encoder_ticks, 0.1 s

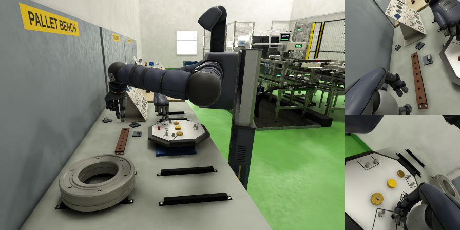R joints 74 12 -83 112 92 -62 -25, 296 122 101, -2 3 -100, -49 87 4, 0, tips 15 38 124, 24 52 126, 6 53 125, -10 42 56, -22 42 51. L joints 70 95 -65 116 113 -62 -33, 411 370 182, 0 0 -100, -64 77 0, 23, tips 15 -28 124, 24 -66 125, 7 -66 125, -10 -40 66, -21 -39 60. Torso joints 690. Base. Camera 12 1100 463, 23 -92 -32, -97 -24 0
2887,2186,1099,3318,3091,1337,1766,0,15,38,124,24,52,126,6,53,125,-10,42,56,-22,42,51,2848,3133,1310,3372,3338,1342,1674,23,15,-28,124,24,-66,125,7,-66,125,-10,-40,66,-21,-39,60,690,0,0,2048

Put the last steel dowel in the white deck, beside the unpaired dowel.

2886,2185,1098,3317,3090,1338,1764,0,16,46,121,23,47,123,6,50,123,-10,42,57,-21,41,52,2848,3133,1310,3372,3338,1342,1674,23,15,-28,124,24,-66,125,7,-66,125,-10,-40,65,-21,-40,60,690,0,0,2048
